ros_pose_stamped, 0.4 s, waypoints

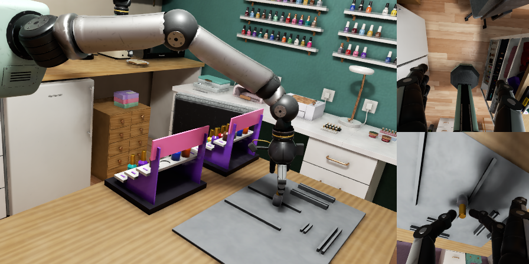R 466 -802 932, 7 -16 -98, 89 46 -1, 23, tips 0 -21 145, 23 95 135, 0 19 147, -23 102 129. L 585 79 1158, 0 0 -100, 0 -100 0, 126, tips 0 76 145, 23 -74 147, 0 -74 147, -23 -74 147. Base. Camera -437 -1116 1397, 77 54 -34, 61 -78 14
right_pose: {position: {x: 0.4656, y: -0.8020, z: 0.9315}, orientation: {x: 0.515, y: 0.852, z: -0.050, w: 0.072}}
right_gripper: {position: 0.0230}
right_thumb: {thumb_x: 0.0000, thumb_y: -0.0214, thumb_z: 0.1451}
right_index: {index_x: 0.0230, index_y: 0.0954, index_z: 0.1353}
right_middle: {middle_x: 0.0000, middle_y: 0.0193, middle_z: 0.1466}
right_ring: {ring_x: -0.0230, ring_y: 0.1021, ring_z: 0.1293}
left_pose: {position: {x: 0.5850, y: 0.0788, z: 1.1580}, orientation: {x: -1.000, y: 0.000, z: 0.001, w: 0.001}}
left_gripper: {position: 0.1261}
left_thumb: {thumb_x: 0.0000, thumb_y: 0.0757, thumb_z: 0.1449}
left_index: {index_x: 0.0230, index_y: -0.0740, index_z: 0.1466}
left_middle: {middle_x: 0.0000, middle_y: -0.0740, middle_z: 0.1466}
left_ring: {ring_x: -0.0230, ring_y: -0.0740, ring_z: 0.1466}
base: {forward: 0.0000, left: 0.0000, turn_left: 0.000}

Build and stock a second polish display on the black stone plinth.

right_pose: {position: {x: 0.4660, y: -0.8020, z: 0.9251}, orientation: {x: 0.515, y: 0.853, z: -0.049, w: 0.074}}
right_gripper: {position: 0.0214}
right_thumb: {thumb_x: 0.0000, thumb_y: -0.0194, thumb_z: 0.1451}
right_index: {index_x: 0.0230, index_y: 0.1012, index_z: 0.1302}
right_middle: {middle_x: 0.0000, middle_y: 0.0178, middle_z: 0.1466}
right_ring: {ring_x: -0.0230, ring_y: 0.1014, ring_z: 0.1300}
left_pose: {position: {x: 0.5851, y: 0.0791, z: 1.1580}, orientation: {x: -1.000, y: 0.000, z: 0.001, w: 0.001}}
base: {forward: 0.0001, left: 0.0000, turn_left: 0.000}
